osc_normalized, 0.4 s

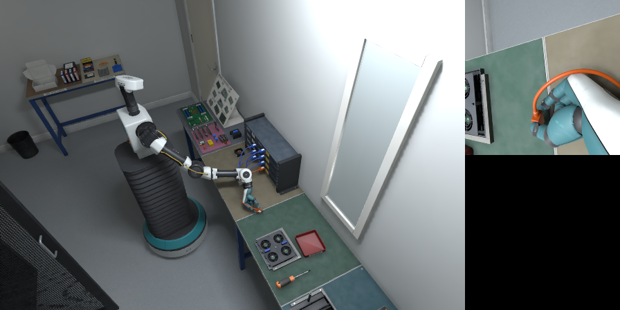R 414 -707 40, 26 -89 -37, -67 11 -73, 8, tips 15 31 124, 15 62 127, 7 45 64, -10 43 56, -22 42 51. Base. Camera -156 -1609 1564, 31 64 -70, 87 -49 -6

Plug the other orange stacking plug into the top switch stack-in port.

[0.000, 0.000, 0.000, 0.000, 0.000, 0.000, 0.76, -0.007, -0.085, 0.012, -0.015, 0.091, 0.019, 0.000, 0.000, 0.000, 0.000, 0.000, 0.000, 0.000, 0.000, 0.000, 0.000, 0.000, 0.000]
